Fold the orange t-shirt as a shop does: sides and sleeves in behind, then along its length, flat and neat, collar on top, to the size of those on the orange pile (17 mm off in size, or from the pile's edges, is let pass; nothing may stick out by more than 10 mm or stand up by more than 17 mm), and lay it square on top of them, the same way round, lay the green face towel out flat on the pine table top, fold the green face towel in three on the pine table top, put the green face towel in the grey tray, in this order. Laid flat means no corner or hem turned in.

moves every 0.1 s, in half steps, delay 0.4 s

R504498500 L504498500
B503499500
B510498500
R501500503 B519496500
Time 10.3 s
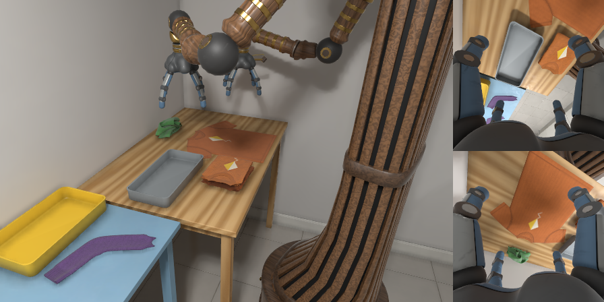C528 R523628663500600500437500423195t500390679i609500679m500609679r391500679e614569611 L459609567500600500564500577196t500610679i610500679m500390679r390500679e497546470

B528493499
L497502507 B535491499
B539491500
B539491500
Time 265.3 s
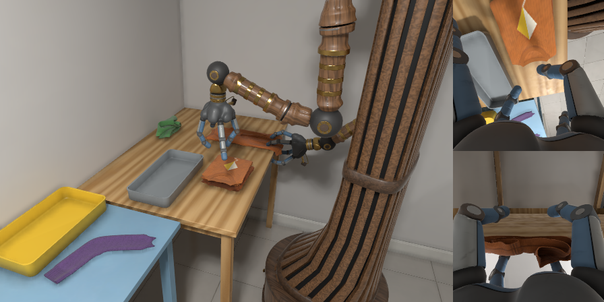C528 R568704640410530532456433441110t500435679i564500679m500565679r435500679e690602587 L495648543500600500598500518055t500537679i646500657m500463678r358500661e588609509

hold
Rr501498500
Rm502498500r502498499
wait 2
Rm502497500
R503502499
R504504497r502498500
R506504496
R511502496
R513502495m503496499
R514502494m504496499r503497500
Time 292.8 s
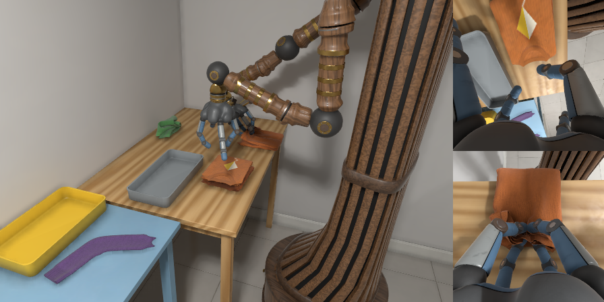C528 R536686651558579479424544453008t500485676i512496675m498513675r488501674e572570628 L495648542501600500598500518055t500537679i646500657m500463678r358500661e588609509

hold
hold
hold
hold
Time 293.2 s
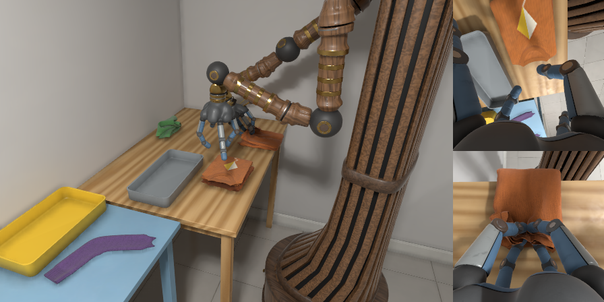C528 R536686651558579479423544453008t500485676i512496675m498513675r488501674e572572626 L495648543501600500598500518055t500537679i646500657m500463678r358500661e588609509

hold
hold
hold
hold
hold
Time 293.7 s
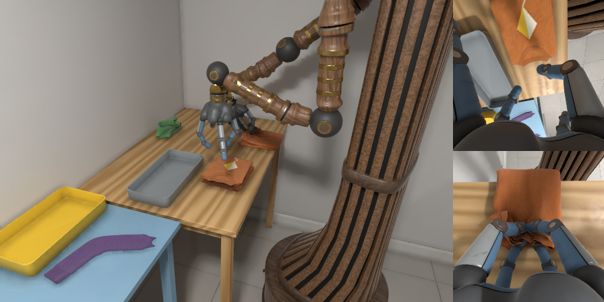C528 R536686651558579479423544453008t500485676i512496675m498513675r488501674e572572626 L495648543501600500598500518055t500537679i646500657m500463678r358500661e588609509

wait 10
R503498499502500505500
R500496500502500510500t500505497i493504496m502493496r506499497
R500494500504500511500t500499500i502504500m502502500r497499501
R499494502506500512500t500494502i509504503m502508503r491499504
R499496502504500511500t500490502i514503504m502513504r486499505
R498498504505500509500t500493502i511502504m501510504r489499504
R498498504504500511500t500492501i510501502m500509502r490500502e508508475
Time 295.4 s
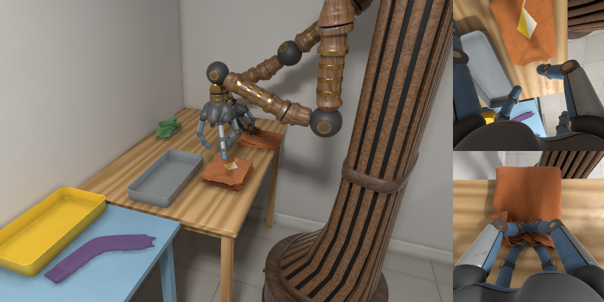C528 R536686651556580479422542453008t500485676i512496675m498513675r488501674e574575619 L495648543501600500598499518055t500537679i646500657m500463678r358500661e588609509

R499498502504500511500t500498500i503500500m500503500r496500500
R497498501504500511500t500495500i505500500m500505500r494500500
R497498501504498511500t500498500i502500500m500502500r498500500
R499498502504500511500t500494500i506500500m500506500r494500500
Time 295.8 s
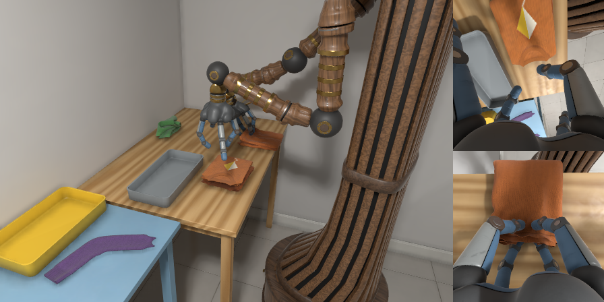C528 R534686652548586482419536455029t500476679i524500679m500524679r477500678e578580610 L495648542501600500598500518055t500537679i646500657m500463678r358500661e588609509

R498498504504500511500t500498500i502500500m500502500r498500500
R496498503504500511500t500494500i507500500m500507500r493500500
R497498501505500509500t500498500i502500500m500503500r497500500
R497500501505500509500t500493500i507500500m500508500r493500500
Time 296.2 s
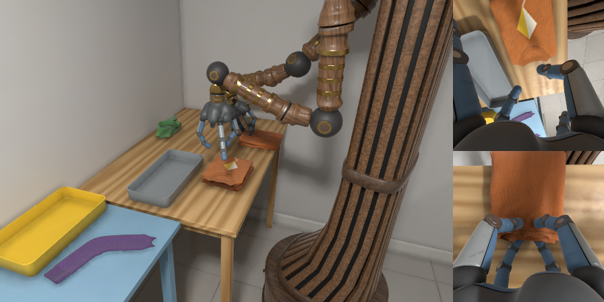C528 R533686652541590485416530455039t500471679i529500679m500529679r471500679e581583603 L495648543501600500598499518055t500537679i646500657m500463678r358500661e588609509

R496500503505500509500t500498500i502500500m500502500r498500500
R496500503502500510500t500493500i507500500m500507500r493500500
R498500504502500510500t500498500i503500500m500502500r497500500
R499500502505500509500t500493500i508500500m500507500r493500500
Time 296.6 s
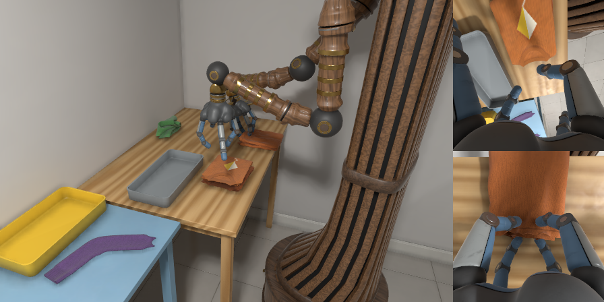C528 R531686653534593488414525456049t500465679i535500679m500534679r465500679e585586599 L495648543501600500598500518055t500537679i646500657m500463678r358500661e588609509

R497500501504500511500t500498500i503500500m500502500r498500500
R496500503504500511500t500493500i507500500m500507500r493500500
R496500503503500508500t500498500i502500500m500503500r497500500
R496500503503500508500t500493500i507500500m500508500r493500500
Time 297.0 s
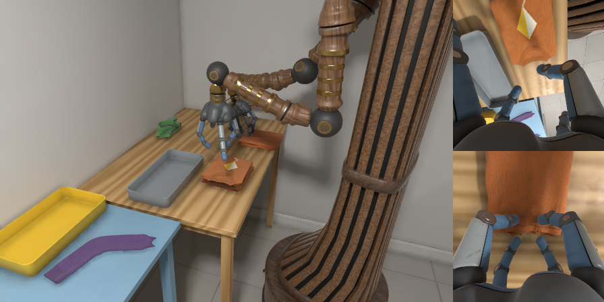C528 R530686653528595490412521456060t500460679i539500679m500539679r461500679e588588597 L495648543501600500598499518055t500537679i646500657m500463678r358500661e588609509

R496500500t500498500i502500500m500503500r498500500
R497500501502500505500t500493500i507500500m500507500r493500500
R496500503502500505500t500498500i502500500m500502500r497500500
R498500504502500505500t500493500i507500500m500507500r493500500
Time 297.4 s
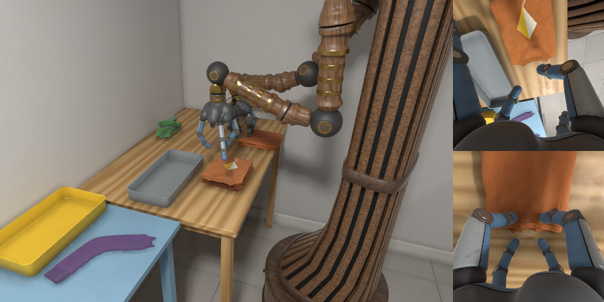C528 R528686654520598493411515457072t500454679i546500679m500546679r454500679e591591594 L495648542501600500598500518055t500537679i646500657m500463678r358500661e588609509

R496498503502500505500t500498500i502500500m500502500r498500500
R496500503502500505500t500493500i507500500m500507500r493500500
R496500503502500505500t500498500i502500500m500502500r498500500
R496500503502500505500t500494500i507500500m500507500r493500500
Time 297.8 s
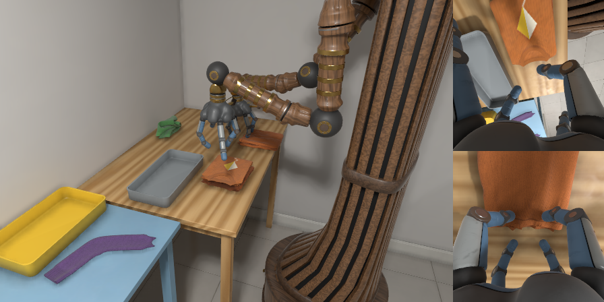C528 R527687654516598494411512457084t500448679i551500679m500552679r449500679e593591593 L495648543501600500598499518055t500537679i646500657m500463678r358500661e588609509

R495498502502500505500t500499500i503500500m500502500r498500500
R495498502502500505500t500494500i507500500m500507500r493500500
R494500504502500505500t500498500i502500500m500502500r498500500
R494500504t500493500i507500500m500507500r493500500
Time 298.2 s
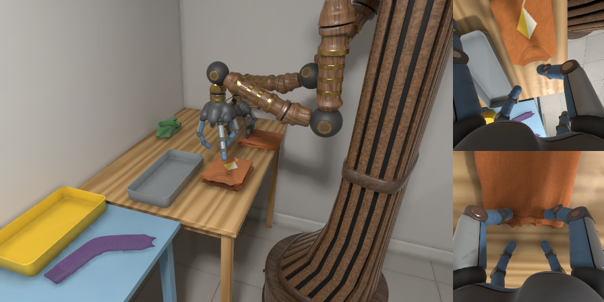C528 R525687655513599496410510457095t500442679i557500679m500557679r443500679e594592593 L495648543501600500598500518055t500537679i646500657m500463678r358500661e588609509

R491500505t500498500i502500500m500502500r498500500e483490503
R488500506t500493500i507500500m500507500r493500500e478488505
R488498506t500498500i502500500m500502500r497500500e480488508
R487498505t500493500i507500500m500507500r493500500
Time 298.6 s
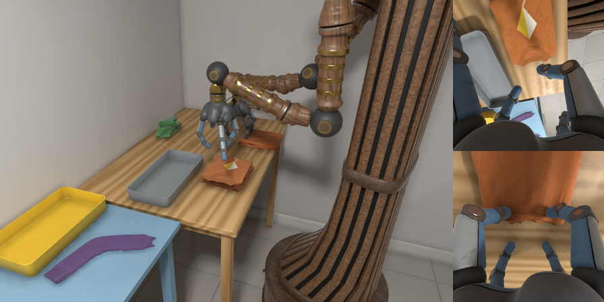C528 R523687656509600497410507457103t500438679i562500679m500561679r439500679e595593592 L495648543501600500598500518055t500537679i646500657m500463678r358500661e588609509

R486498506t500498500i503500500m500503500r497500500
R486500506t500493500i508500500m500508500r493500500
R483500507t500498500i503500500m500503500r497500500
R481500507t500494500i506500500m500506500r494500500
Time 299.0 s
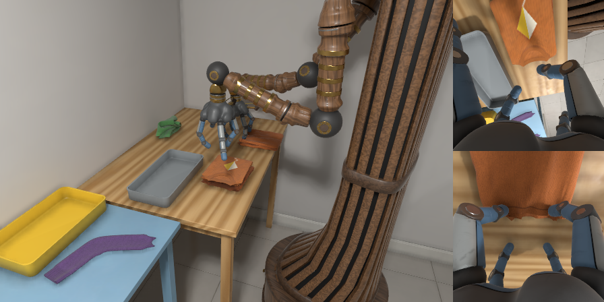C528 R521687657509600497410507457114t500433679i567500679m500567679r434500679e591591593 L495648543500600500598500518055t500537679i646500657m500463678r358500661e588609509

R483498507
R491498505
hold
hold
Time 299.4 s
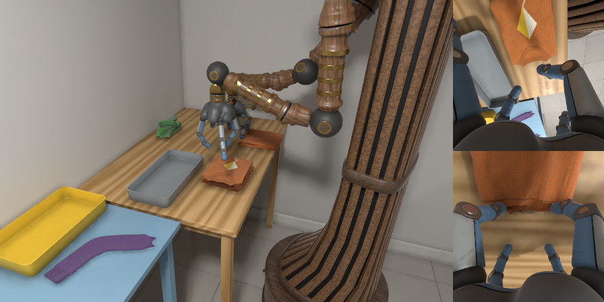C528 R517688658509600497410507457126t500427679i573500679m500573679r428500679e587588596 L495648543500600500598500518055t500537679i646500657m500463678r358500661e588609509

hold
hold
hold
R502500501
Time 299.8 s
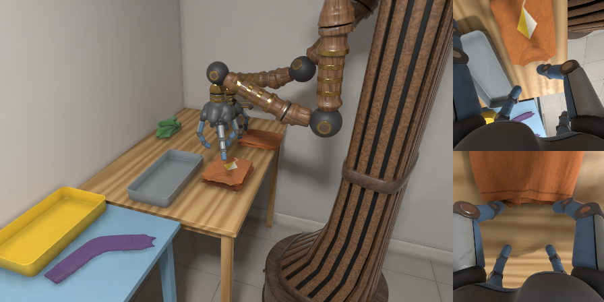C528 R513688659509600497410507457134t500423679i577500679m500577679r423500679e585586598 L495648543501600500598499518055t500537679i646500657m500463678r358500661e588609509

hold
hold
hold
R503490499499500502500 L500498496
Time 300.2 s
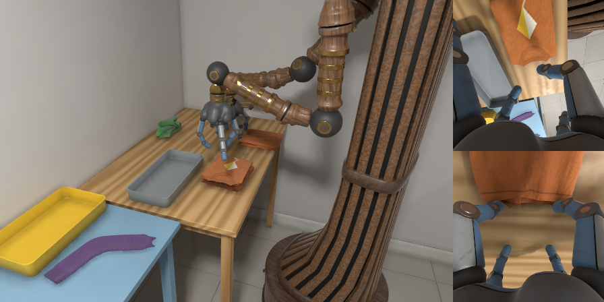C528 R514688659509600497410507457134t500423679i577500679m500577679r423500679e585586598 L495648543501600500598500518055t500537679i646500657m500463678r358500661e588609509

R503482499m500499500r501500500 L495498491
R503476499501500503500t500501500m500500499r501500500 L492498489
R504474500r501500500 L491498487
R507474499r499500500 L492498485
R507472499r499500500 L489498486
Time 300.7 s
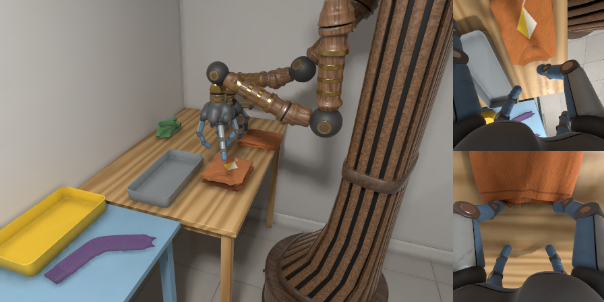C528 R513688659509600497410506457134t500423679i577500679m500577679r423500679e585587598 L495648542501600500598500518055t500537679i646500657m500463678r358500661e588609509

R507470499501500503500 L487498485
R508470497m500499501r501500500e503500484 L488498483
R511472496t500504500i495500500m500494501r506500500 L486498482
R511472496501500503500t500501500i499500500m500499501r501500500 L485498481
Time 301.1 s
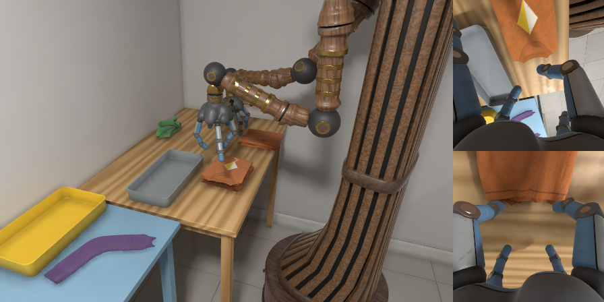C528 R514682659507600498410505457133t500423679i577500679m500576678r424500679e587588595 L492648539501600500598499518055t500537679i646500657m500463678r358500661e587609509

R516476494501500507500m500501500 L485498480
R521478493504500511500t500499500i501500500m500501500r499500500 L485498480
R531480491505500513500 L484498479
R540478486504500515500 L482498478
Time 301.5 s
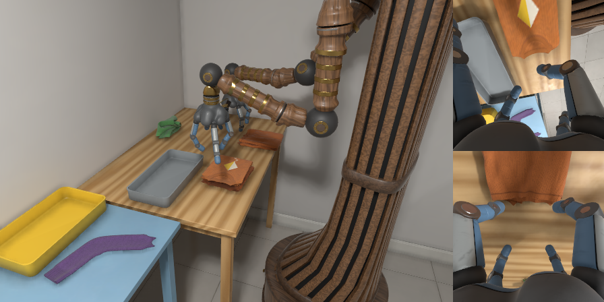C528 R515675658505600498410504457131t500424679i576500679m500575679r425500679e588588591 L488648536501600500598499518055t500537679i646500657m500463678r358500661e584609509

R545480484504500515500e577536479 L484498479
R548482483505500513500e588538493 L485498480
R543486485504500511500e589536514 L488498483
R534492490501500507500e568526524 L492498489
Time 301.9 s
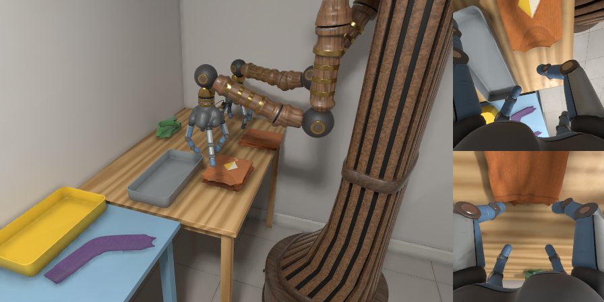C528 R519670657498600501409498458130t500425679i575500679m500575679r425500679e598594586 L484648531501600500598499518055t500537679i646500657m500463678r358500661e581609509

R524496492500500504500e550518524 L496498494
R521498493500500504500e548516530 L495498496
R521496493500500504500e552516536 L496498494
R523494493500500504500e560516551 L497498492
